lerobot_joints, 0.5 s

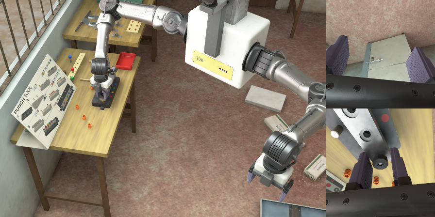R joints 33 85 -63 119 -109 66 -158, 337 -454 75, 0 0 -100, -26 97 0, 32. L joints 123 53 -118 63 108 -98 6, 577 511 436, 0 0 -100, 0 100 0, 94. Torso joints 366. Base. Camera 1327 685 1428, -57 -44 -70, -62 78 2
{"right_j1.pos": 33.2, "right_j2.pos": 85.3, "right_j3.pos": -63.4, "right_j4.pos": 118.7, "right_j5.pos": -108.9, "right_j6.pos": 66.0, "right_j7.pos": -158.4, "right_grip.pos": 34, "left_j1.pos": 123.4, "left_j2.pos": 53.0, "left_j3.pos": -118.5, "left_j4.pos": 63.0, "left_j5.pos": 107.7, "left_j6.pos": -98.0, "left_j7.pos": 6.4, "left_grip.pos": 100, "t1.pos": 365.6, "forward.pos": 0.0, "left.pos": 0.0, "turn_left.pos": 0.0}

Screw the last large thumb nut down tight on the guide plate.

{"right_j1.pos": 33.0, "right_j2.pos": 85.4, "right_j3.pos": -63.4, "right_j4.pos": 118.9, "right_j5.pos": -109.1, "right_j6.pos": 65.9, "right_j7.pos": -155.2, "right_grip.pos": 0, "left_j1.pos": 123.4, "left_j2.pos": 53.0, "left_j3.pos": -118.5, "left_j4.pos": 63.0, "left_j5.pos": 107.7, "left_j6.pos": -98.0, "left_j7.pos": 6.4, "left_grip.pos": 100, "t1.pos": 365.6, "forward.pos": -0.1, "left.pos": 0.0, "turn_left.pos": 0.0}
